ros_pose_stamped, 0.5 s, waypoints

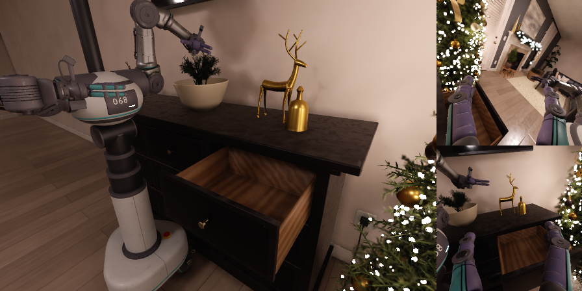R 294 -102 1049, 23 97 -7, 97 -23 -5, 83, tips 0 -50 96, 8 49 97, -8 49 97. L 245 240 1137, 70 -71 -7, -65 -68 34, 83, tips 0 50 96, 8 -49 97, -8 -49 97. Camera 819 -362 1120, -58 71 -40, 78 62 -4
right_pose: {position: {x: 0.2935, y: -0.1021, z: 1.0491}, orientation: {x: -0.584, y: -0.440, z: -0.525, w: 0.435}}
right_gripper: {position: 0.0832}
right_thumb: {thumb_x: 0.0000, thumb_y: -0.0498, thumb_z: 0.0961}
right_index: {index_x: 0.0076, index_y: 0.0490, index_z: 0.0969}
right_middle: {middle_x: -0.0076, middle_y: 0.0490, middle_z: 0.0969}
left_pose: {position: {x: 0.2451, y: 0.2396, z: 1.1369}, orientation: {x: 0.713, y: -0.162, z: 0.576, w: 0.365}}
left_gripper: {position: 0.0832}
left_thumb: {thumb_x: 0.0000, thumb_y: 0.0500, thumb_z: 0.0960}
left_index: {index_x: 0.0076, index_y: -0.0494, index_z: 0.0967}
left_middle: {middle_x: -0.0076, middle_y: -0.0494, middle_z: 0.0967}

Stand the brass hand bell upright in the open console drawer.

right_pose: {position: {x: 0.2936, y: -0.1022, z: 1.0048}, orientation: {x: -0.584, y: -0.440, z: -0.525, w: 0.435}}
left_pose: {position: {x: 0.2448, y: 0.2398, z: 1.0925}, orientation: {x: 0.713, y: -0.162, z: 0.577, w: 0.365}}
